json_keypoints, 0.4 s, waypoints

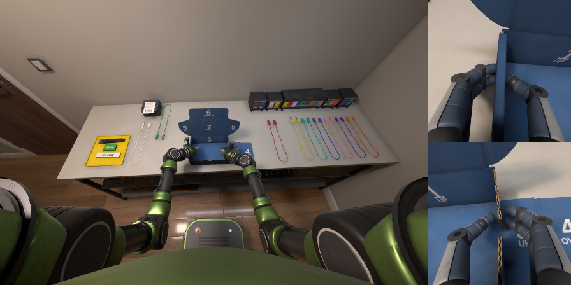R 599 -94 834, 78 2 -63, 3 -100 0, 15, tips 0 -16 145, 12 16 146, -12 15 146. L 608 145 832, 70 0 -72, 1 -100 1, 4, tips 0 8 142, 12 -12 146, -12 -12 147. Base. Head 0 58. Camera 101 0 1696, 53 0 -85, 0 -100 0
{"right": {"points": [506.1, -97.1, 909.8, 598.9, -76.8, 834.4, 599.9, -111.5, 834.3], "thumb": [0.0, -16.0, 144.7], "index": [11.5, 16.4, 146.3], "middle": [-11.5, 15.3, 146.3]}, "left": {"points": [524.6, 145.3, 918.1, 608.3, 133.5, 832.1, 608.0, 157.1, 831.8], "thumb": [0.0, 8.4, 142.3], "index": [11.5, -12.3, 146.5], "middle": [-11.5, -12.4, 146.5]}, "base": [0.0, 0.0, 0.000], "head": [0.000, 1.012]}

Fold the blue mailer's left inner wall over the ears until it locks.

{"right": {"points": [508.8, -97.1, 899.7, 601.5, -77.3, 824.3, 602.5, -111.0, 824.2], "thumb": [0.0, -16.0, 145.7], "index": [11.5, 14.8, 145.9], "middle": [-11.5, 14.5, 147.1]}, "left": {"points": [525.2, 144.7, 917.5, 608.9, 134.2, 831.4, 608.6, 154.6, 831.1], "thumb": [0.0, -7.3, 133.7], "index": [11.5, -2.0, 143.2], "middle": [-11.5, 3.0, 138.9]}, "base": [0.1, -0.2, 0.000], "head": [0.003, 1.011]}
